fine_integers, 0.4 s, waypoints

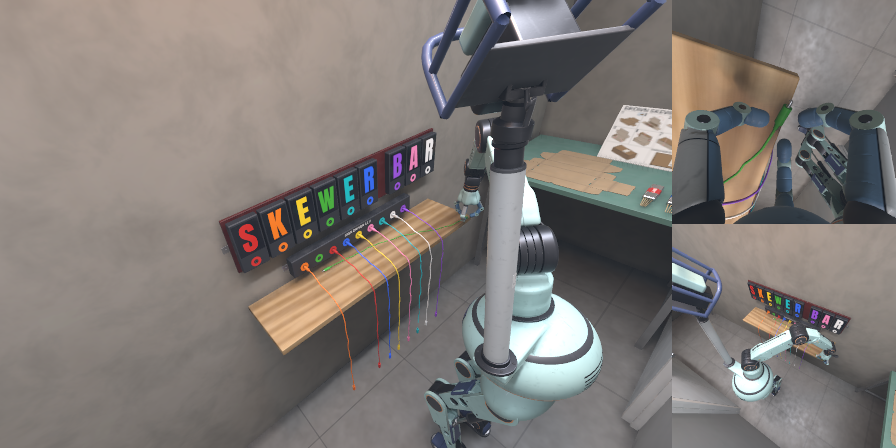R 376 -442 817, 4 -2 -100, -98 21 -4, 36, tips 0 -26 133, 22 13 133, -22 13 132. Base. Camera -244 711 1661, 68 -47 -56, -62 -78 -10
37600,-44153,81728,-19601,24305,-553,3571,0,-2623,13263,2218,1269,13250,-2221,1310,13222,0,0,0

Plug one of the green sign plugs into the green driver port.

37585,-43186,82551,-18495,24272,-4882,3576,0,-2615,13263,2248,1276,13264,-2227,1325,13214,2,0,0
